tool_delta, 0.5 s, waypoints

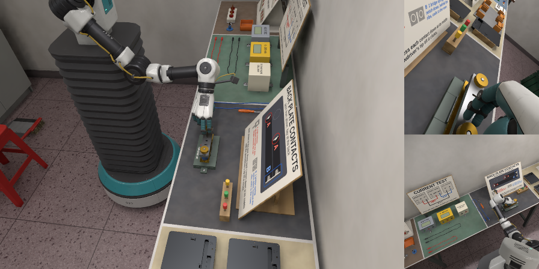R -16 786 816, 1 100 0, -21 0 -98, 29, tips 13 24 124, 24 68 125, 6 68 125, -11 43 56, -22 42 51. Base. Camera 877, -4 71 70, 100 5 0

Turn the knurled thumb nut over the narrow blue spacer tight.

R498500500500499368501t502500500i500500500m500502500r501496504l500499503 B500500500
